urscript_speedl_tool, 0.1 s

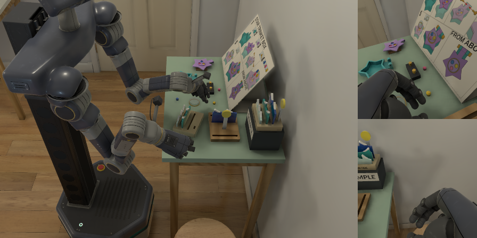R 25 912 771, 19 84 50, 92 2 -39, 13, tips 15 33 125, 23 61 125, 7 61 125, -10 40 66, -22 39 60. L 130 1010 1118, 49 87 -5, -7 -2 -100, 13, tips 15 -33 124, 24 -61 126, 6 -61 125, -10 -40 66, -22 -39 59. Base. Camera 1103, 1 71 70, 100 -1 0

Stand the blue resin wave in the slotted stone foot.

speedl(in_tool([0.000, 0.000, 0.000, 0.00, 0.00, 0.00]), a=5) # right
rq_move(219) # right
set_thumb([0.000, 0.000, 0.000]) # right
set_index([0.000, 0.000, 0.000]) # right
set_middle([0.000, 0.000, 0.000]) # right
set_ring([0.000, 0.000, 0.000]) # right
set_little([0.000, 0.000, 0.000]) # right
speedl(in_tool([0.069, 0.181, 0.000, 0.13, 0.07, -0.15]), a=5) # left
rq_move(220) # left
set_thumb([0.000, 0.000, 0.000]) # left
set_index([0.000, 0.000, 0.000]) # left
set_middle([0.000, 0.000, 0.000]) # left
set_ring([0.000, 0.000, 0.000]) # left
set_little([0.000, 0.000, 0.000]) # left
set_base([0.000, 0.000, 0.00])
